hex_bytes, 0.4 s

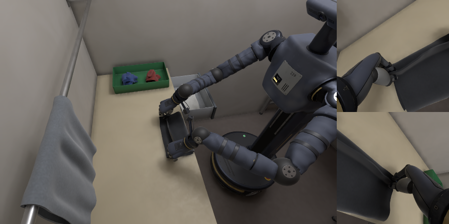R -7 801 644, 3 99 16, -98 6 -20, 0, tips 17 46 125, 23 57 127, 4 53 126, -13 47 122, -28 49 109. L 35 802 418, 3 98 19, 98 -7 20, 0, tips 15 -35 125, 22 -49 125, 5 -46 124, -12 -47 121, -27 -49 109. Base. Camera 1636, 0 76 65, 100 0 0

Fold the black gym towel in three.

7FD7EF801800800800FFF8008008008008008008008008008008008008008008007F57FD7FE800800800FFF800800800800800800800800800800800800800800800800800800
